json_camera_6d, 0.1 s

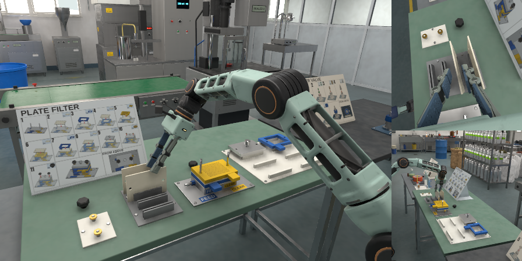R -137 112 910, -51 85 6, -48 -35 80, 28. Base. Camera 577, 2 -92 -39
{"arm": {"position": [-0.137, 0.112, 0.910], "rotation": [-0.708, -0.383, -0.593, -0.483, -0.349, 0.803], "gripper": 0.028}, "base": [0.000, 0.000, 0.000]}

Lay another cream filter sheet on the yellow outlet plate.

{"arm": {"position": [-0.147, 0.126, 0.910], "rotation": [-0.707, -0.385, -0.593, -0.483, -0.350, 0.803], "gripper": 0.028}, "base": [0.000, 0.000, 0.000]}
